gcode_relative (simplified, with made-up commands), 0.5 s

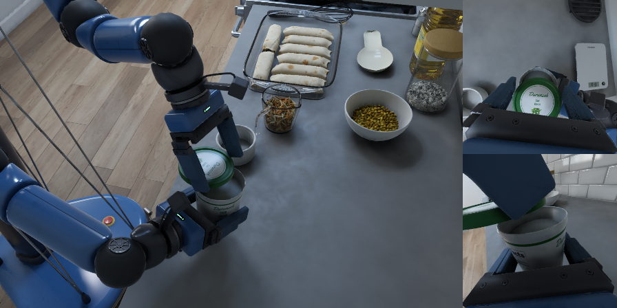R 658 -174 88, 48 84 -26, 87 -50 0, 82. L 653 -174 183, 37 -24 -90, -30 -94 13, 93. Camera 808 -623 724, -19 65 -73, 97 25 -3

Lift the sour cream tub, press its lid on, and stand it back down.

T1 G91 G1 X0.0 Y-0.1 Z0.0 A0.0 B0.0 C0.0 S75.7
T2 G91 G1 X0.5 Y0.2 Z-0.3 A0.0 B0.0 C0.0 S87.3
